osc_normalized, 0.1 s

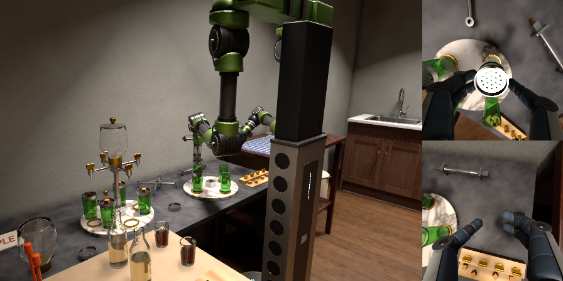R 409 -250 173, 48 13 -87, 26 -96 0, 34, tips 0 -26 146, 12 25 147, -12 25 146. L 438 32 145, 1 0 -100, 65 -76 1, 50, tips 0 33 145, 12 -35 147, -12 -34 147. Base. Camera -645 1049 608, 68 -70 -23, -71 -70 2

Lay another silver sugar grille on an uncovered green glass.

[0.000, 0.000, 0.000, 0.000, 0.000, 0.000, 0.45, 0.000, 0.000, 0.000, 0.000, 0.000, 0.000, 0.000, 0.000, 0.000, 0.001, 0.001, -0.011, 0.013, -0.003, -0.001, 0.44, 0.000, 0.000, 0.000, 0.000, 0.000, 0.000, 0.000, 0.000, 0.000, 0.000, 0.000, 0.000]
